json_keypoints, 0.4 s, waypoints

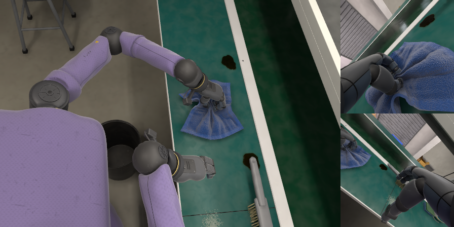R 523 -4 944, 0 0 -100, 100 0 0, 83, tips 17 -11 104, 26 92 107, 7 92 107. L 659 286 764, 0 0 -100, -99 15 0, 4, tips 18 -32 102, 26 -52 103, 7 -52 103. Camera 415 -280 1767, 9 48 -87, 99 -13 3
{"right": {"points": [523.6, -4.0, 1063.8, 472.1, -4.1, 943.9, 574.7, -4.1, 943.7], "thumb": [16.7, -10.8, 104.2], "index": [26.3, 91.7, 106.6], "middle": [7.2, 91.7, 106.6]}, "left": {"points": [658.5, 285.8, 884.0, 646.9, 288.1, 764.0, 670.5, 284.6, 764.0], "thumb": [17.9, -32.1, 102.0], "index": [26.3, -51.6, 102.9], "middle": [7.2, -51.6, 102.9]}}

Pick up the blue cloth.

{"right": {"points": [523.5, -4.0, 1063.8, 472.1, -4.1, 943.8, 574.7, -4.1, 943.8]}, "left": {"points": [658.5, 285.8, 881.7, 648.5, 287.8, 761.7, 668.3, 284.8, 761.7], "thumb": [20.9, -54.4, 91.6], "index": [26.3, -29.4, 93.9], "middle": [7.2, -39.4, 100.9]}}
